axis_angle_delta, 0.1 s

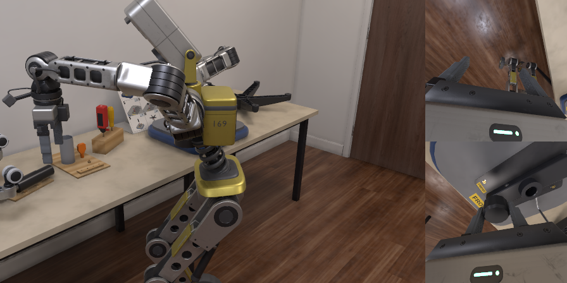R -76 -693 859, -19 -9 -98, 44 -90 0, 51. L 388 382 1086, 0 0 -100, 0 -100 0, 110. Base. Camera 107 1427 1528, -10 -92 -38, -99 10 2

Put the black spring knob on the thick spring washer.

right position: -3.7 -1.9 0.4; rotation: -0.06 0.08 -1.00 5.0; gripper: 4.1
base: 0.0 0.0 0.0
